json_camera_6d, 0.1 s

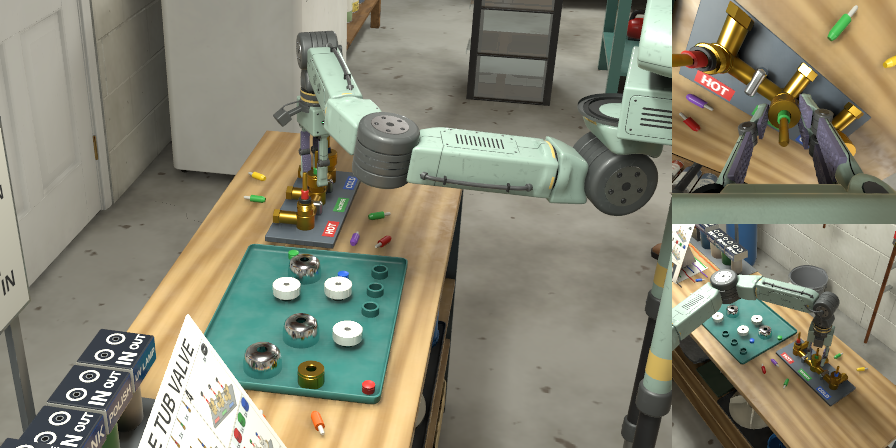R -37 -101 1854, -1 88 47, -41 -44 80, 37. Camera 869, 1 -88 -47
{"arm": {"position": [-0.037, -0.101, 1.854], "rotation": [-0.910, 0.188, -0.370, -0.415, -0.436, 0.799], "gripper": 0.037}}

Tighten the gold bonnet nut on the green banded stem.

{"arm": {"position": [-0.037, -0.101, 1.854], "rotation": [-0.970, 0.106, -0.218, -0.242, -0.463, 0.853], "gripper": 0.001}}
